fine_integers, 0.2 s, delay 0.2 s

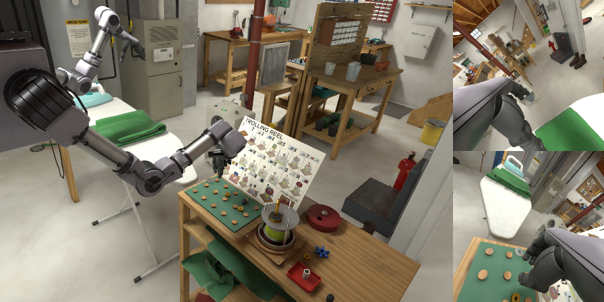R 586 -247 109, -2 0 -100, 44 90 -1, 23, tips 15 28 124, 22 66 126, 5 66 125, -11 40 66, -27 38 59. L 592 424 415, 0 0 -100, -100 0 0, 96, tips 15 12 123, 26 -105 124, 5 -106 125, -16 -106 122, -40 -102 103. Base. Camera -110 -966 805, 61 60 -51, 73 -68 7
58610,-24684,10914,-7053,-30439,55,2327,1518,2753,12433,2214,6587,12564,500,6573,12505,-1128,3975,6584,-2715,3809,5900,59240,42431,41530,-22212,22211,13,9600,1502,1200,12308,2592,-10543,12443,500,-10620,12530,-1612,-10637,12167,-3972,-10203,10318,0,0,0

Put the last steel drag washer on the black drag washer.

62041,-16868,7297,-5539,-30937,45,2314,1506,2720,12432,2224,6604,12484,500,6629,12501,-1147,3973,6593,-2674,3817,5908,59272,42446,41532,-22213,22215,0,9600,1500,1194,12310,2592,-10540,12445,500,-10616,12531,-1612,-10637,12167,-3972,-10201,10319,5,-6,1
